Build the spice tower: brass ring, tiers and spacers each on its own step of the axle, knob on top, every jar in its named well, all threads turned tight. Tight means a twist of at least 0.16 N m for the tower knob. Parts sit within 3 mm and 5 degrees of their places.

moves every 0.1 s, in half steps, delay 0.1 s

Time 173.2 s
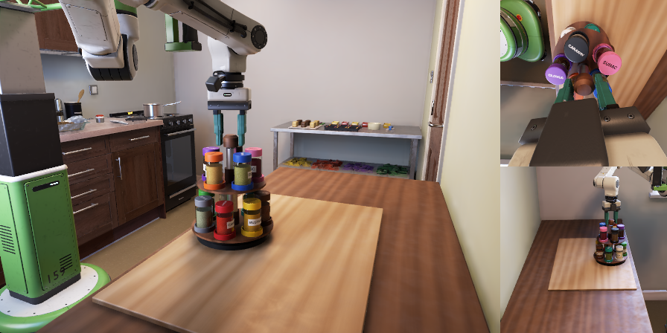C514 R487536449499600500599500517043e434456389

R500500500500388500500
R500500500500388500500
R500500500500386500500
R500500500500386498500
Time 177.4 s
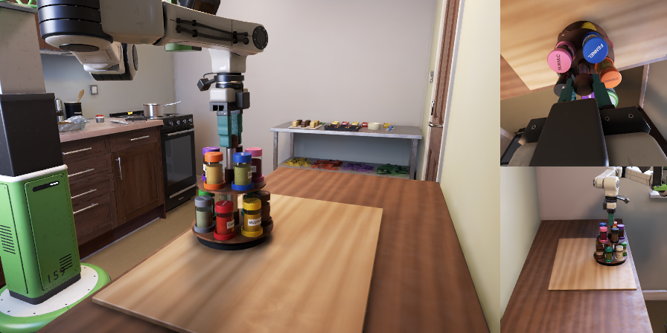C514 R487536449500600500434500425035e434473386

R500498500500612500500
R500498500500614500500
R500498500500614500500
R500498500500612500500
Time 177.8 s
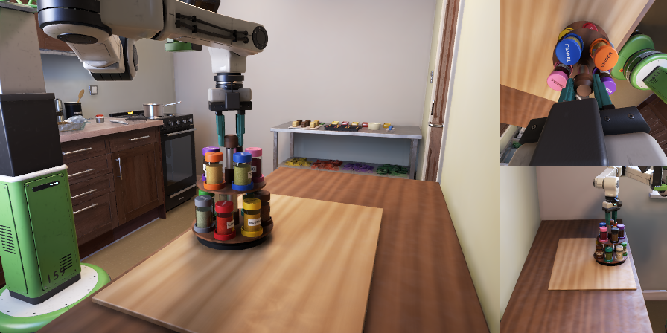C514 R487536449500600500400500498035e435470386

R500498500500612500500
R500498500500614500500
R500498500500614500500
R500498500500612500500e498488500
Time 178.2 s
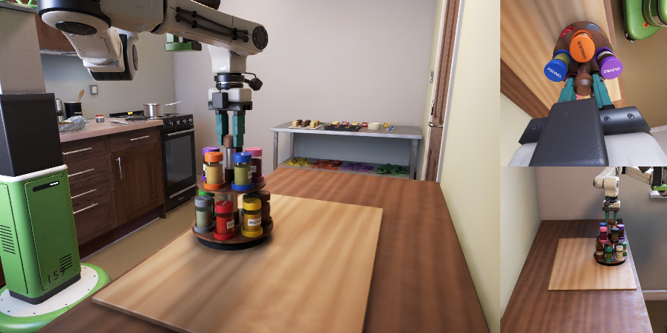C514 R487536449500600499439500579035e435466387

R500498500502612500500
R500498500500614500500
R500498500500614500500
R500498500502612500500
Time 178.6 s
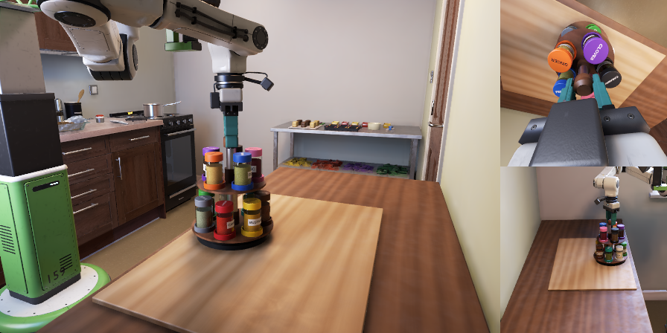C514 R487536449500600500518500598035e435463387

R500498500500612500500
R500500500500614500500
R500500500500614500500
R500498500500612500500e500484504
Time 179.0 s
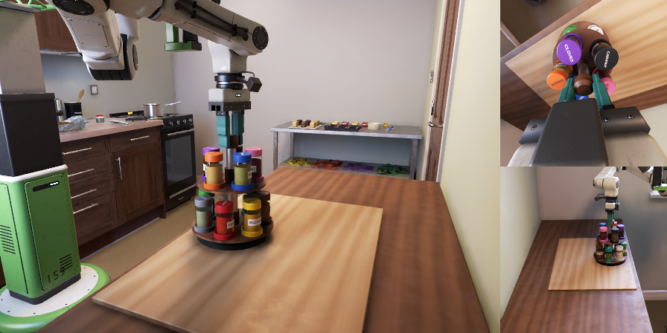C514 R487536449499600500579501562035e435458389

R500498500500612498500
R500498500500612498500
R500498500500610500500
R500498500500590500500
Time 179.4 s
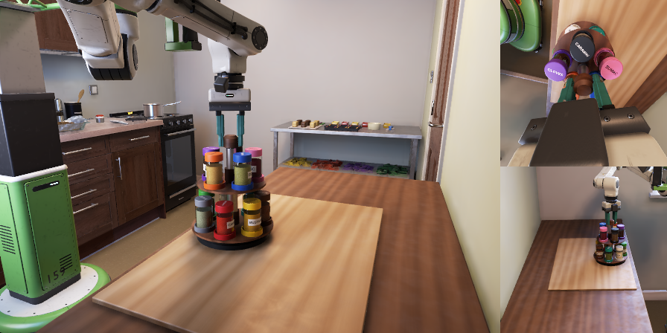C514 R487536449500600500599500485035e435454390

R500498500500566500510
R500498500500536500508
hold
hold
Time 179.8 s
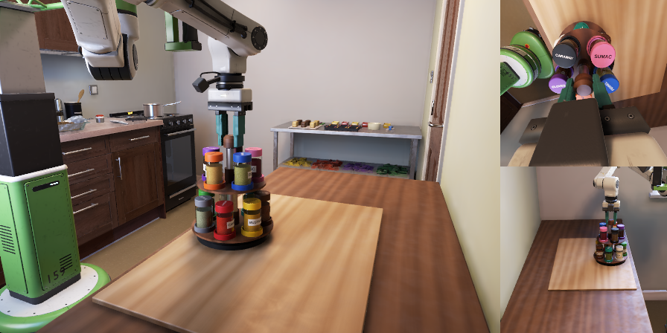C514 R487536449499600500584501446035e435452391

hold
hold
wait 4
R498502500
hold
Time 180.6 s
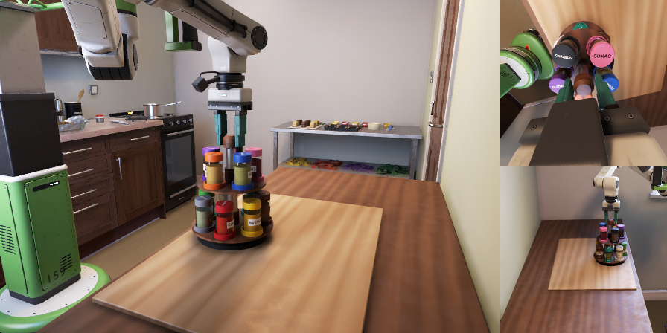C514 R487537449499600500585501447043e435452391

hold
hold
R500500500500478500500
R500500500500450500500
R500498500500422498500
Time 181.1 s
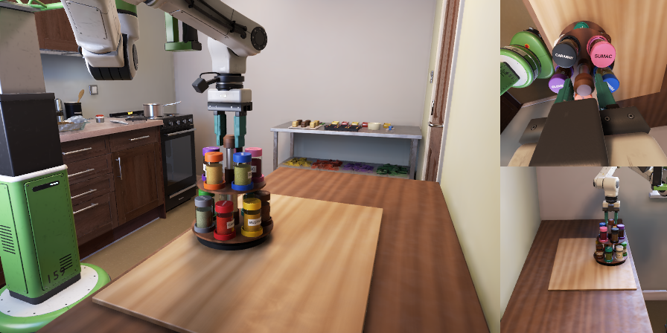C514 R487537449499600500593501462043e435453390

R500498500500400498500
R500500500500390500500
R500500500500388500500
R500500500498388500500
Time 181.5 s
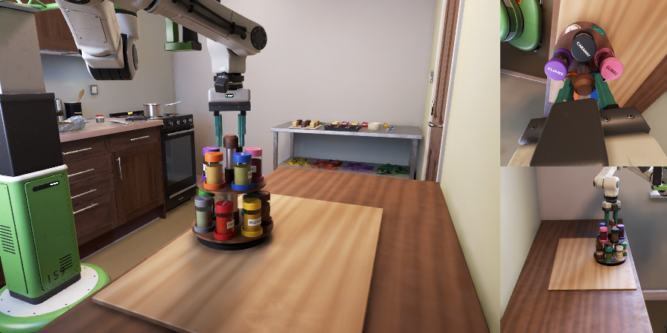C514 R487537449500600500596500527043e434458388

R500498502498388500500
R500500502500386500500
R500500500500386500500
R500500500500388500500e501528494
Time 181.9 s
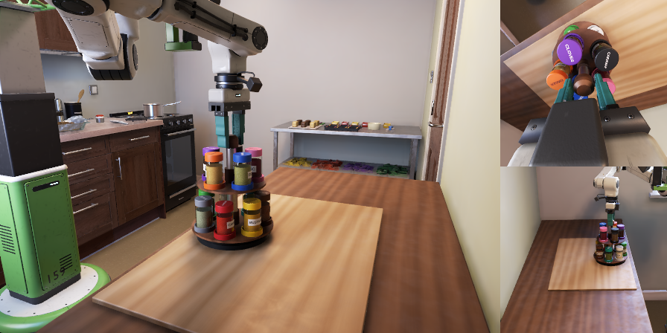C514 R487537449500600500544500590043e434462387

R500498502500388500500
R500500500500388500500
R500500500500388500500
R500500500500388500500
